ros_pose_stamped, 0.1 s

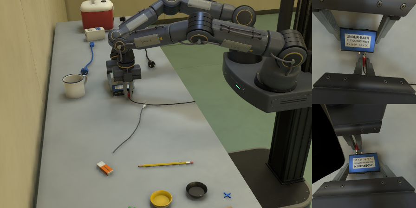R 650 -96 21, 1 61 -79, 100 -2 0, 85. L 632 -25 23, 0 0 -100, -100 3 0, 10. Camera 773 1281 723, -17 -85 -50, -98 21 -3
right_pose: {position: {x: 0.6497, y: -0.0957, z: 0.0206}, orientation: {x: -0.676, y: -0.661, z: -0.232, w: 0.228}}
right_gripper: {position: 0.0847}
left_pose: {position: {x: 0.6315, y: -0.0252, z: 0.0232}, orientation: {x: 0.696, y: -0.718, z: 0.001, w: 0.000}}
left_gripper: {position: 0.0097}

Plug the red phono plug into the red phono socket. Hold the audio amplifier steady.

right_pose: {position: {x: 0.6496, y: -0.0957, z: 0.0205}, orientation: {x: -0.676, y: -0.661, z: -0.231, w: 0.228}}
right_gripper: {position: 0.0747}
left_pose: {position: {x: 0.6308, y: -0.0295, z: 0.0233}, orientation: {x: 0.696, y: -0.718, z: 0.001, w: 0.000}}
left_gripper: {position: 0.0001}
